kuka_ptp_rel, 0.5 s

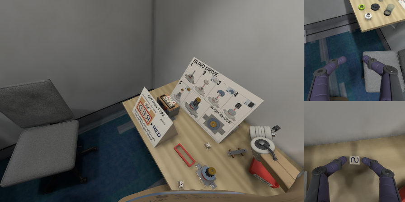R joints -15 25 11 84 28 -63 146, 228 -657 23, 5 -64 -77, -100 -8 0, 34, tips 0 -26 146, 0 25 146. L joints 32 43 1 65 25 -90 132, 389 743 246, -1 61 -79, 100 1 -1, 37, tips 0 27 146, 0 -27 146. Torso joints 629. Base. Head -15 49. Camera 90 -19 695, 63 -17 -76, -26 -97 0

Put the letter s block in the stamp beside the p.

R: PTP_REL {A1 -0.02, A2 -0.01, A3 0.06, A4 0.01, A5 -0.05, A6 0.01, A7 -0.01}
R: GRIP(16.2)
R: SET_thumb({thumb_x 0.0, thumb_y 7.4, thumb_z 0.0})
R: SET_index({index_x 0.0, index_y -5.9, index_z -0.1})
L: GRIP(36.6)
